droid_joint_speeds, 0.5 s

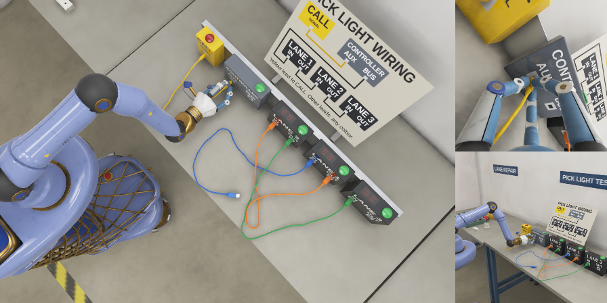R joints 3 68 -20 101 -18 -72 81, 714 -131 52, 98 5 -20, 15 -85 50, 8, tips 0 -12 146, 8 5 144, -12 8 146. Torso joints 591. Base. Camera 426 -451 1143, 11 13 -98, 72 -69 -1

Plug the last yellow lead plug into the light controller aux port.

[0.01, 0.03, 0.01, -0.08, 0.00, 0.05, 0.01, 0.98, 0.000, 0.014, -0.011, -0.015, -0.010, -0.013, 0.014, -0.010, -0.013, 0.000, 0.000, 0.000, 0.000]
